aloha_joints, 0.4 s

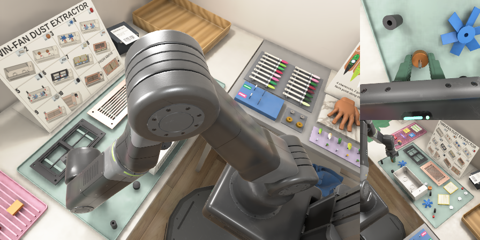R joints -41 52 94 0 34 41, 456 259 23, 0 0 -100, 0 -100 0, 30. Torso joints 470. Base. Camera 205 380 790, 21 -54 -82, -85 -51 12
[-0.715, 0.909, 1.642, 0.003, 0.590, 0.713, 0.27, 0.470, 0.000, 0.000, 0.000]

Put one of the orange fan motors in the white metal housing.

[-0.705, 0.842, 1.660, 0.003, 0.639, 0.703, 0.15, 0.470, 0.000, 0.000, 0.000]
